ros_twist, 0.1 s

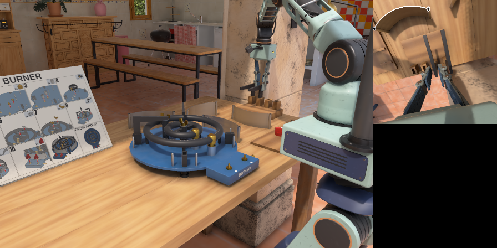R 573 -341 124, 0 -2 -100, 99 13 0, 21. Base. Camera -341 820 462, 73 -59 -34, -63 -78 0

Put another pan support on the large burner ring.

twist: {linear: {x: 0.000, y: 0.000, z: 0.000}, angular: {x: 0.00, y: 0.00, z: 0.00}}
gripper: {position: 0.000}
cmd_vel: {linear: {x: 0.000, y: 0.000}, angular: {z: 0.00}}
